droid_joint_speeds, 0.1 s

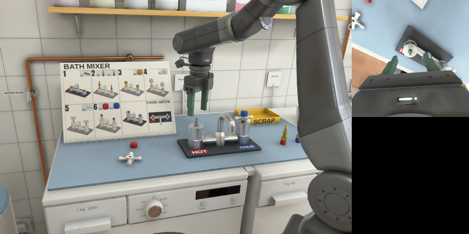R joints 14 30 77 0 73 168, 533 -182 159, 0 0 -100, -2 -100 0, 70. Torso joints 410. Base. Camera 71 589 471, 54 -76 -36, -81 -59 3

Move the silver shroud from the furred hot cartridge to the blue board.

[0.00, 0.14, 0.19, 0.00, -0.33, 0.00, 0.36, 0.001, 0.000, 0.000, 0.00]
